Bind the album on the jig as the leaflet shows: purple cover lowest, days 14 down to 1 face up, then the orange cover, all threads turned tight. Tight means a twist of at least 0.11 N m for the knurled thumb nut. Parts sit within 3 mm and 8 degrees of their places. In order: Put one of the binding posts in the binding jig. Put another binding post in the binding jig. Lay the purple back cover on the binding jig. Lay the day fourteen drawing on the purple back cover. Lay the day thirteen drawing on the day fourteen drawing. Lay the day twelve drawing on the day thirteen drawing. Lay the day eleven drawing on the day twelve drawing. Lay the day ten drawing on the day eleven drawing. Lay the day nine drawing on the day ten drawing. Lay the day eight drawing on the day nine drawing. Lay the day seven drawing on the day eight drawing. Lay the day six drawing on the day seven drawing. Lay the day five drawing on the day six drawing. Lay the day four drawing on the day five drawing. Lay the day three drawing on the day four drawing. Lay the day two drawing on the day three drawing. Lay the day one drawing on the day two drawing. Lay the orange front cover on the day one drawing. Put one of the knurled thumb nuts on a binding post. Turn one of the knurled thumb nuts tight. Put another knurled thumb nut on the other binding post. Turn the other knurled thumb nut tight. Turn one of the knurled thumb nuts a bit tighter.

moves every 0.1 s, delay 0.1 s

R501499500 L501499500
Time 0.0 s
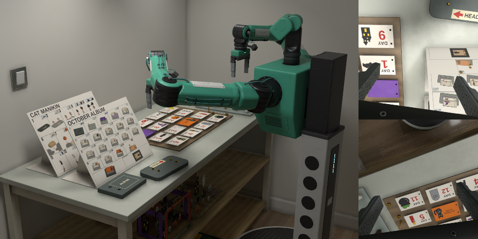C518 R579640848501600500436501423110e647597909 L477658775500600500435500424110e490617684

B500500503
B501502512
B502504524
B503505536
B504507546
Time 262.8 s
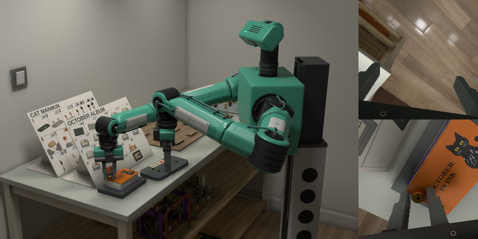C518 R432705676500600500595500532025e489653750 L491658609500600500502500400110e563624553

R501499501500446500500e500498495
R501499500500447500500
R502499501500447500500
R501498501500446501500
R501498501500446501500
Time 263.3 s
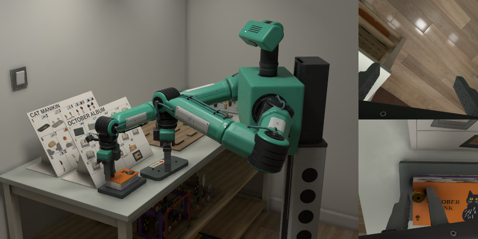C518 R432705676500600500511500599025e488650751 L491658609500600500502500400110e563624553

R501498501500446500500
R501499501500447500500
R502499501500446500500
R501499502500446500500
R501499501499447500500
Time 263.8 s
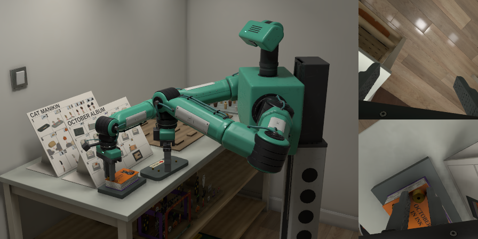C518 R432705676500600501427500568025e488648751 L491658609500600500502500400110e563624553

R501499501499446501500
R501498501500446501500
R502498501500447500500
R502499501500447500500
R501499501500446501500e501501497
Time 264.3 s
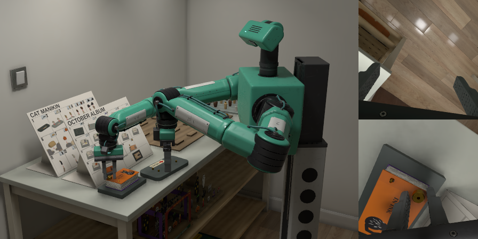C518 R432705676500600500407500463025e487646752 L491658609500600500502500400110e563624553

R501499501500446501500
R501499501500446500500
R501499501501446500500
R502499500500447501500
R501498501500446501500
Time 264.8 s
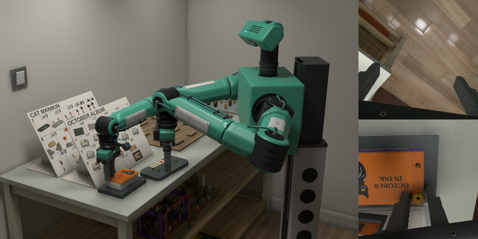C518 R432705676500600500475500403025e487645752 L491658609500600500502500400110e563623553

R501498502501446500500
R501499501501447500500
R501499501500450500500
R501499501500469500500
hold
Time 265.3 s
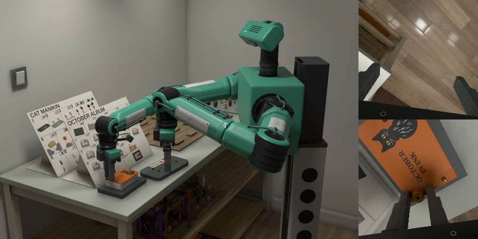C518 R432705676500600500565500424025e487644752 L491658609500600500502500400110e563623553

R502499501
hold
R501499501500504500488
R501499501499523500500
R502499501499543500500
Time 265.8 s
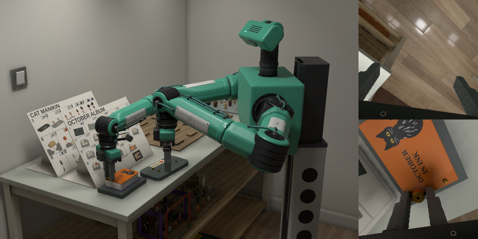C518 R432705676500600500556500417016e487644752 L491658609500600500502500400110e563623553

R502499501500552500500e502506496
R502499501500554500500
R502499501500553499495
R501499501499553499500
R501499501499554500500
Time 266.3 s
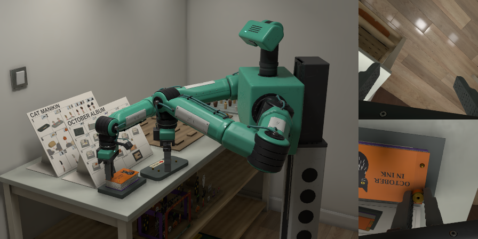C518 R432705676500600500469500405016e487645751 L491658609500600500502500400110e563623553

R502499501500554500500
R502499501500553500500
R501499501499554500500
R501499501499554500500
R501499501499554500500
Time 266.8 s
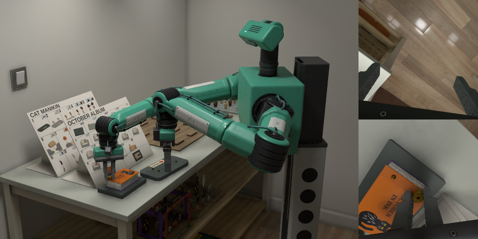C518 R432705676500600500401500489016e487647752 L491658609500600500502500400110e563623553

R501499501499554500500e501506496
R501499501499554500500
R501499501500554500500
R501499501500553500500
R501499501499553500500
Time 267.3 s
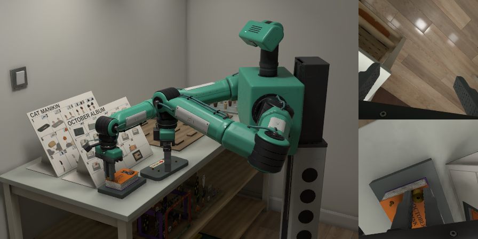C518 R432705676500600500432500573016e488648751 L491658609500600500502500400110e563624553

R501499501499554500500
R501499501500554500500
R501499501500554500500e503506495
R501499501499554500500
R501499501499554500500
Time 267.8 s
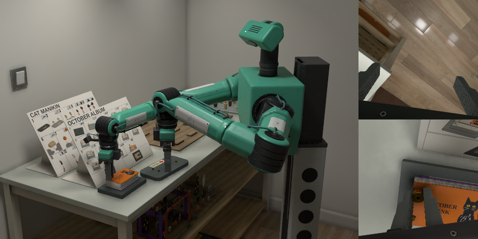C518 R432705676500600500527500596016e488650751 L491658609500600500502500400110e563624553

R501499501500553500500
R501499501500553500500
R501499501500554500500
R501499501499554500500
R501499501499554500500
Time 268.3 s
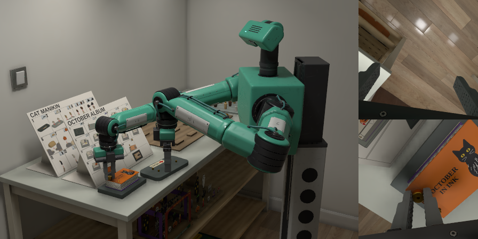C518 R432705676500600500597500526016e489653750 L491658609500600500502500400110e563624553

R501499501500546500510e503505494
R501499501500508500509
R501499501500467500500
R501499502500449500500
R502499501500446500500
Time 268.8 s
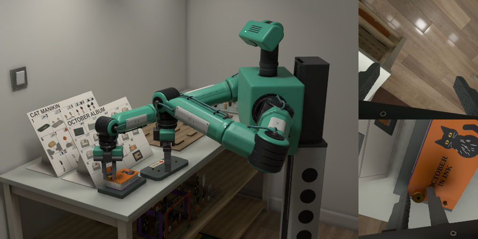C518 R432705676500600500597500523025e489653750 L491658609500600500502500400110e563624553

R501498501500446501500
R501498501500446501500
R501499501500446500500
R501499501500447500500
R501498501500447501500
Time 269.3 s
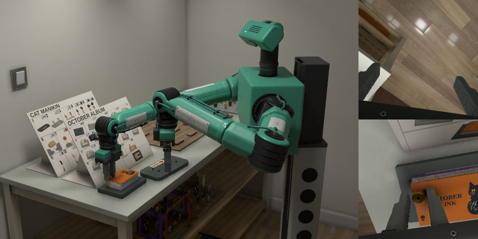C518 R432705676500600500540500592025e488651751 L491658609500600500502500400110e563624553

R501499502500446501500
R502499501500446500500e501500497
R502499501500446500500
R501499501500447500500
R501498501500446500500
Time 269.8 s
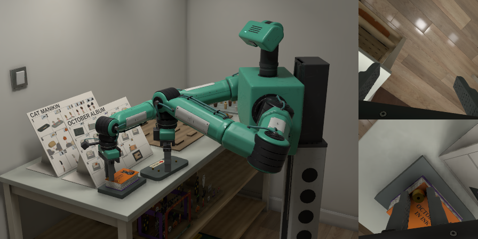C518 R432705676500600500434500575025e488649751 L491658609500600500502500400110e563624553

R501498500500446501500
R501499501500446501500
R501499502500446500500
R502499501500447500500
R502499501500447500500
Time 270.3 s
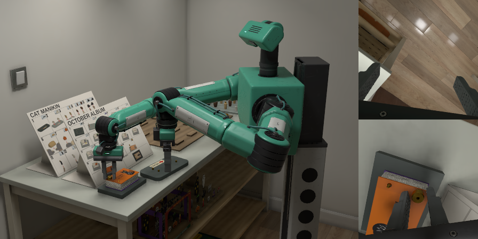C518 R432705676500600500402500481025e487647752 L491658609500600500502500400110e563624553

R501499501500446500500
R501498501500446500500
R501498501500446501500
R501499501500446501500
R501499501500447500500
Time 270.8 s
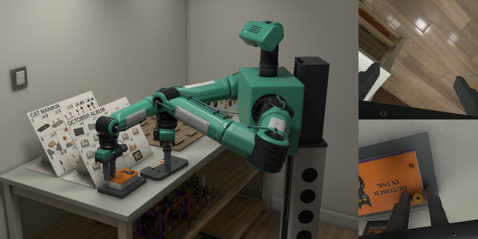C518 R432705676500600500466500406025e487645752 L491658609500600500502500400110e563624553

R501499501500447500500
R502499501500446500500
R502499501500446500500
R501498501500450501500
R501498501500469501500
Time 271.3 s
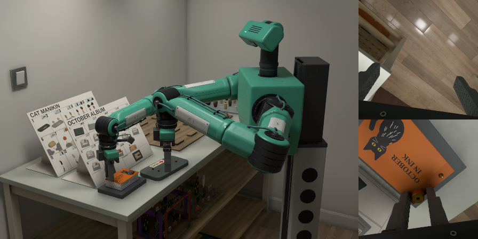C518 R432705676500600500562500421025e487644752 L491658609500600500502500400110e563624553

R501499501
hold
R501499501500500500500
hold
hold
R501499501500523500488e502505495
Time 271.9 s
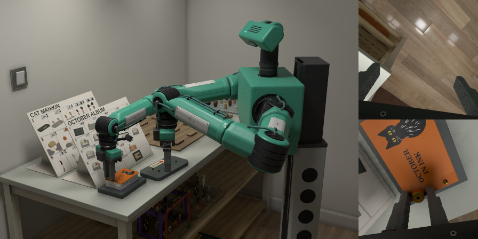C518 R432705676500600500569500427025e487644752 L491658609500600500502500400110e563624553

R501499501500546500500
R502499501500553500500
R502499501500554500500
R502499501499554499495
R502499501499554499500
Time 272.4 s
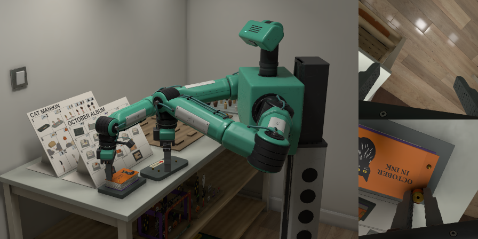C518 R432705676500600500480500402016e487645752 L491658609500600500502500400110e563623553

R502499501499554500500
R502499501499554500500
R501499501499554500500
R501499501500554499500e503506494
R501499500500554499500
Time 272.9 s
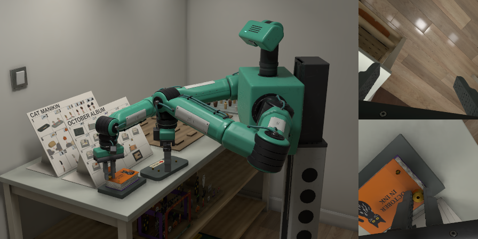C518 R432705676500600500405500468016e487647751 L491658609500600500502500400110e563624553

R501499500499553500500
R501499501499554501500
R501499501499554500500
R501499501500554500500
R501500501500553500500
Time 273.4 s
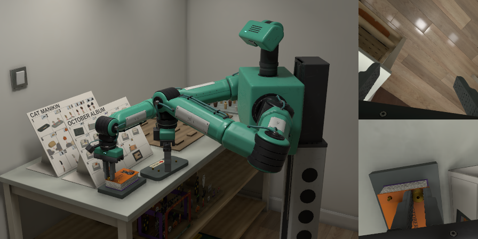C518 R432705676500600500424500565016e488648751 L491658609500600500502500400110e563623553

R501500501500554500500
R501499501499554500500
R501499501499554500500e502507496
R501500501500554500500
R502500501500554500500
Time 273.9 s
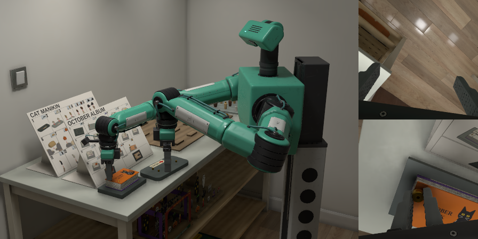C518 R432705676500600500517500599016e488650751 L491658609500600500502500400110e563623553

R501500501499554500500
R501500501499554499500
R501500501499554499500
R501500501500554500500
R502500501500554500500
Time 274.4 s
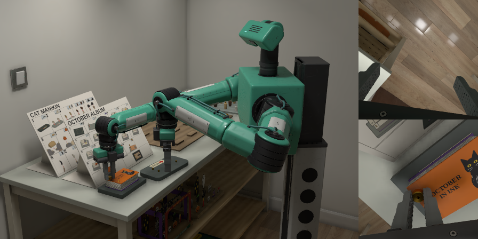C518 R432705676500600500589500545016e489652750 L491658609500600500502500400110e563623553

R502500501499554500500
R501500501499546500510e503508496
R501500501500508499509
R501500501500467500500
R501498501500449501500
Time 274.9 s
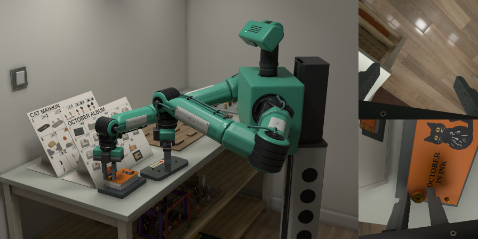C518 R432706676500600500600500492025e489655749 L491658609500600500502500400110e563624553

R501498502500446500500
R501498501500446500500
R502499501500446500500
R501499501500446501500
R501498501500446501500
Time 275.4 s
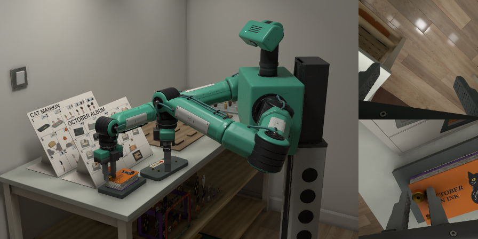C518 R433706676500600500558499582025e489652750 L491658609500600500502500400110e563624553

R501498502500446500500
R501499501500446500500
R501499501500447501500
R502499501500447500500
R501499501500446500500
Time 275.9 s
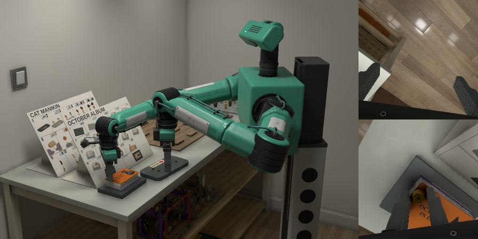C518 R432706676500600500460500592025e488649751 L491658609500600500502500400110e563624553

R501498501500446500500
R501498501500446501500
R501499501500447501500e501501498
R502499501500446500500
R502499501500446500500
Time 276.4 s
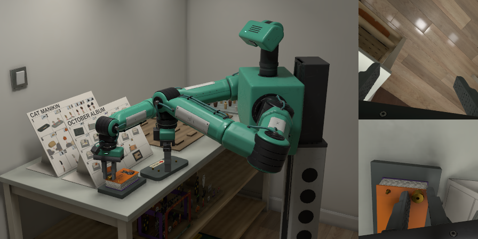C518 R432706676500600500400500501025e488647752 L491658609500600500502500400110e563624553

R501498501500447500500
R501499501500446500500
R501499501500446500500
R501499501500446500500
R501499501500446501500
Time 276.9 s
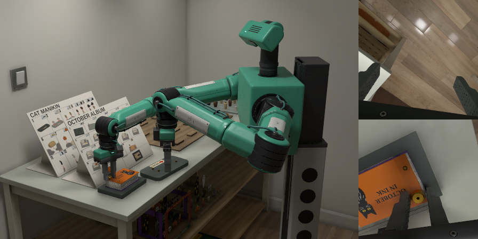C518 R432706676500600500448500415025e487646752 L491658609500600500502500400110e563624553

R501498501500447501500
R502498501500446500500
R502499501500446500500
R501499501500447501500
R501499501500450501500
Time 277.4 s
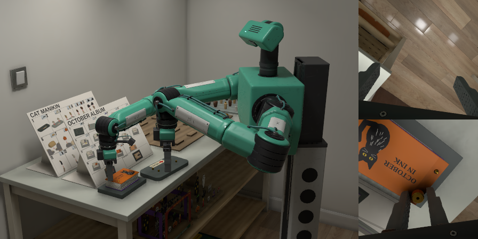C518 R432705676500600500537500407025e487644752 L491658609500600500502500400110e563624553

R501499501500469500500
R501499501500490500500
hold
hold
R501499502500523500488
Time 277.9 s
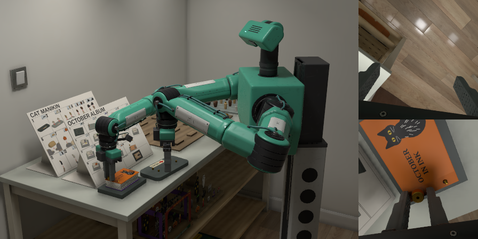C518 R432705676500600500569500427025e487644752 L491658609500600500502500400110e563624553

R502499501500546500500e501504495
R502499501500553500500
R502499501500554499500
R502499501499554499495
R502499501499554500500
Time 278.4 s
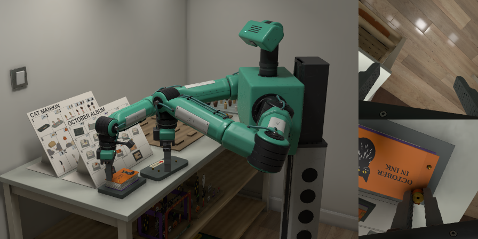C518 R432705676500600500490500401016e487645752 L491658609500600500502500400110e563624553

R502499501499554500500
R501499501499554499500e502507495
R501499501499554499500
R501499500500554500500
R501499500500554500500
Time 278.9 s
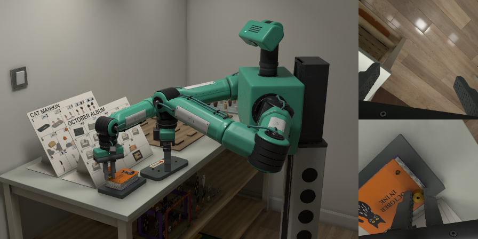C518 R432705676500600500405500468016e488647751 L491658609500600500502500400110e563623553

R501499501499553500500
R501499501499553500500
R501499501499554500500
R501499501500554500500
R501499501500554500500
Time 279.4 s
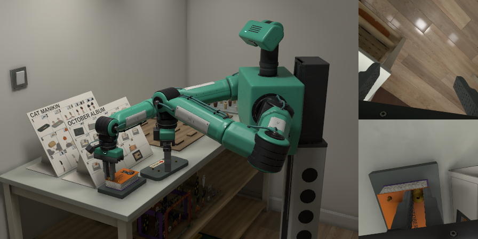C518 R432705676500600500424500565016e488648751 L491658609500600500502500400110e563623553

R501499501500554500500
R501499501500554500500e503506496
R501499501500554500500
R501499501500554500500
R501499501499554500500
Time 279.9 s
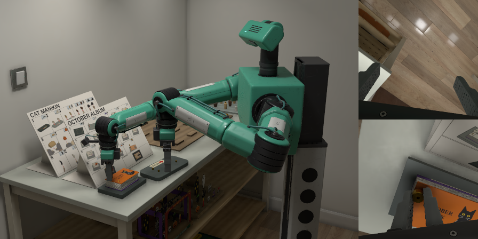C518 R432705676500600500517499599016e488650751 L491658609500600500502500400110e563623553

R501499501499554500500
R501499501500553500500
R501499501500554500500
R501499501500554500500
R501499501500554500500e504507495
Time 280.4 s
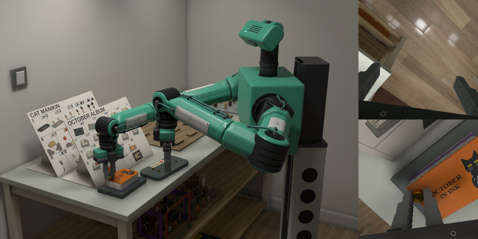C518 R432705676500600500593500536016e489652750 L491658609500600500502500400110e563623553

R501499501499554500500
R501499501499546500510
R501499501500508500509
R502499501500467500500
R502498501500449500500
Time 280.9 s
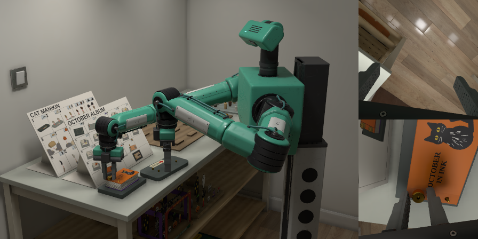C518 R432706676500600500600500502025e489654750 L491658609500600500502500400110e563623553

R501498502500446500500
R501498502500446501500
R501499501500446501500
R501499501500447500500
R501499500500447500500
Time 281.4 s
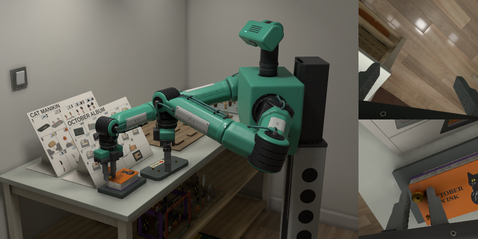C518 R432705676500600500558500581025e488651751 L491658609500600500502500400110e563624553

R501498501500446501500
R501498501500446501500
R501499502500446500500
R502499501500446500500
R501499501500446500500
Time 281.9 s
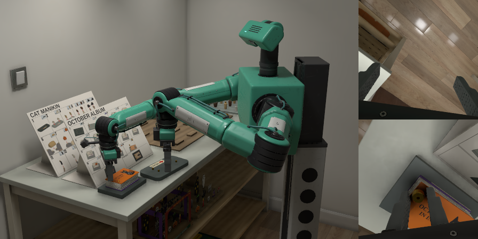C518 R432705676500600500451500587025e488648751 L491658609500600500502500400110e563624553

R501499501500446500500e502502496
R501498501500447501500
R502499501500447501500
R501499501500446500500
R501499501500446500500
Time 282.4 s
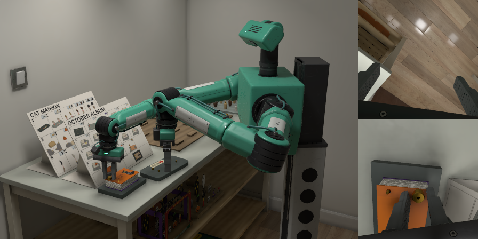C518 R432706676500600500400500502025e488648751 L491658609500600500502500400110e563624553

R501498501500446500500
R502499501500446500500
R502499501500447500500
R501499501500446501500
R501498501500446501500
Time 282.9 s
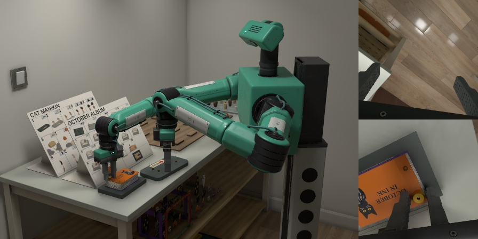C518 R432706676500600500447500415025e487646752 L491658609500600500502500400110e563624553

R501498501500446500500
R501499501500446500500
R502499501500446500500
R501499501500446501500
R501499501500451501500
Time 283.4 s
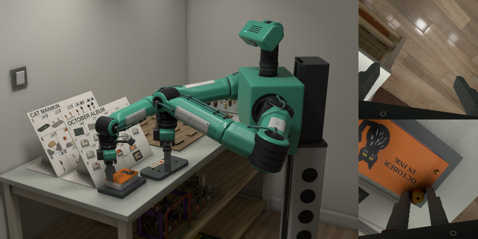C518 R432705676500600500537500407025e487644752 L491658609500600500502500400110e563624553

R501499501501470500500
R501499501500489500500
hold
hold
R502498501500524500485
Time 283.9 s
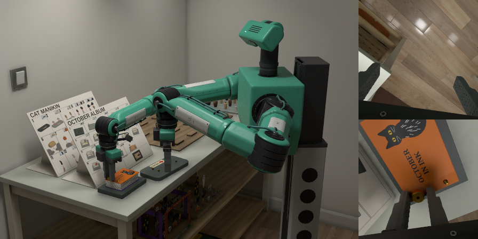C518 R432706676500600500569500428025e487644752 L491658609500600500502500400110e563624553

R502498501500547500500
R501499501500553500500e502506495
R501499501500553499500
R501499501499554500500
R501499501499554500500
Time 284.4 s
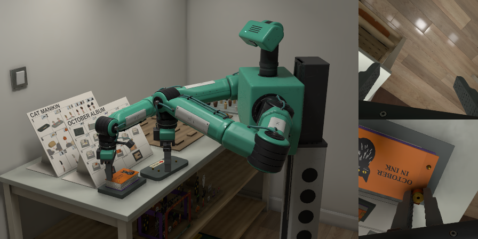C518 R432705676500600500490500401016e487645751 L491658609500600500502500400110e563624553

R501499501499554500492
R501499501500554500500
R501499501500554500500
R501499501499553500500
R502499501499554500500
